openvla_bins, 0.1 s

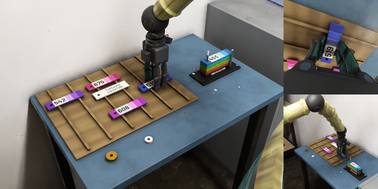R 50 -55 1139, 3 78 63, 55 51 -66, 43. Base. Camera 1500, -3 -77 -64

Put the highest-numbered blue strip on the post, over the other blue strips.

128 128 128 128 128 128 64 128 128 128
